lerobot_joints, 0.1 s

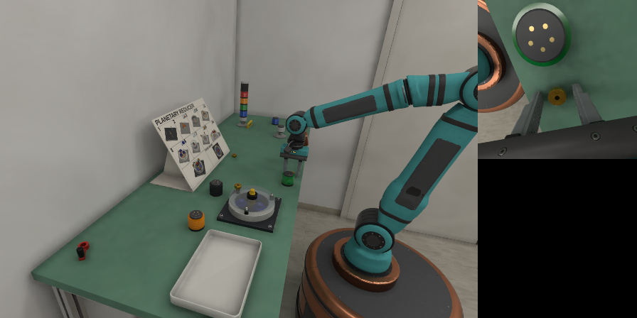R joints 7 -19 135 0 64 80, 423 -44 15, 0 0 -100, 100 5 0, 44. Camera 281 969 537, 32 -85 -42, -93 -37 4
{"j1.pos": 7.1, "j2.pos": -18.9, "j3.pos": 134.7, "j4.pos": 0.2, "j5.pos": 64.2, "j6.pos": 80.0, "grip.pos": 40}

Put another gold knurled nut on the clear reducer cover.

{"j1.pos": 7.1, "j2.pos": -18.9, "j3.pos": 134.8, "j4.pos": 0.2, "j5.pos": 64.1, "j6.pos": 79.9, "grip.pos": 28}
